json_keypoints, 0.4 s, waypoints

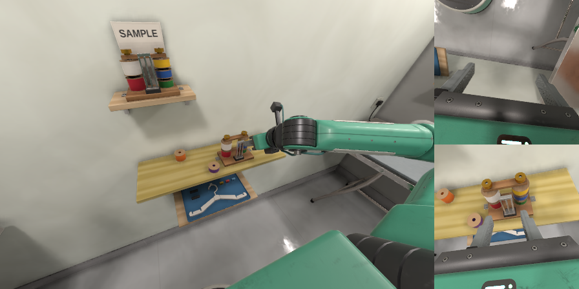R 493 -320 175, 76 2 -65, 1 -100 -1, 49. L 365 437 175, 0 0 -100, 0 100 0, 110. Base. Head -21 38. Camera 133 -31 511, 73 -29 -62, -36 -93 0
{"right": {"points": [401.9, -321.8, 253.1, 492.7, -285.5, 175.5, 493.6, -354.3, 174.9]}, "left": {"points": [365.1, 436.7, 295.0, 364.9, 501.7, 175.0, 364.9, 371.7, 175.1]}, "base": [0.0, 0.0, 0.000], "head": [-0.372, 0.668]}

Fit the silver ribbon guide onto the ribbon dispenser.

{"done": true}
